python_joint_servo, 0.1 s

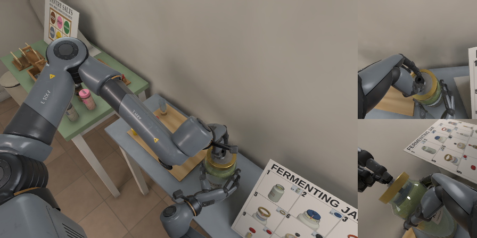R joints 63 24 -111 95 -24 -97 -146, 544 61 909, 81 58 -8, 59 -81 1, 96, tips 17 -14 121, 29 109 122, 6 105 125, -18 104 121. L joints 98 62 -100 128 57 -75 131, 552 74 1009, 8 -21 -97, -84 -54 5, 8, tips 16 -29 123, 25 -63 124, 6 -45 63, -14 -43 57. Torso joints 657. Base. Camera 244 -160 1630, 36 52 -77, 78 -62 -6
right.servo_j([1.096, 0.420, -1.944, 1.650, -0.426, -1.687, -2.541])
right.gripper.move(0.096)
right.move_thumb(0.017, -0.014, 0.121)
right.move_index(0.029, 0.109, 0.122)
right.move_middle(0.006, 0.105, 0.125)
right.move_ring(-0.018, 0.104, 0.121)
left.servo_j([1.704, 1.089, -1.739, 2.231, 0.993, -1.306, 2.291])
left.gripper.move(0.008)
left.move_thumb(0.016, -0.029, 0.123)
left.move_index(0.025, -0.063, 0.124)
left.move_middle(0.006, -0.045, 0.063)
left.move_ring(-0.014, -0.043, 0.057)
torso.move(0.657)
base.move(0.000, 0.000, 0.000)

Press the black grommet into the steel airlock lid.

right.servo_j([1.097, 0.421, -1.944, 1.649, -0.425, -1.685, -2.541])
right.gripper.move(0.090)
right.move_thumb(0.018, 0.017, 0.124)
right.move_index(0.036, 0.085, 0.128)
right.move_middle(0.008, 0.091, 0.126)
right.move_ring(-0.027, 0.096, 0.123)
left.servo_j([1.697, 1.086, -1.744, 2.229, 0.982, -1.303, 2.294])
left.gripper.move(0.000)
left.move_thumb(0.018, -0.046, 0.118)
left.move_index(0.024, -0.046, 0.118)
left.move_ring(-0.013, -0.043, 0.057)
